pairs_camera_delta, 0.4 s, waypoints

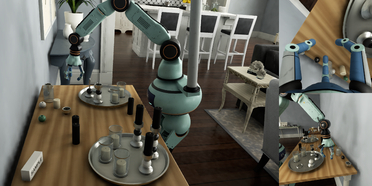R -426 -101 1561, -20 89 40, 48 45 -76, 61, tips 0 -39 147, 33 19 147, -33 19 147. Base. Camera 650, 9 -92 -39

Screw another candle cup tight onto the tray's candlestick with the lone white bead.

position x=-161 y=+16 z=+11 rotation rx=+0.7 ry=-5.2 rz=-1.7 grip=+1 thumb thumb_x=+0 thumb_y=+1 thumb_z=+0 index index_x=+0 index_y=+0 index_z=+0 middle middle_x=+0 middle_y=+0 middle_z=+0 | base forward=+0 left=+0 turn_left=+0.0
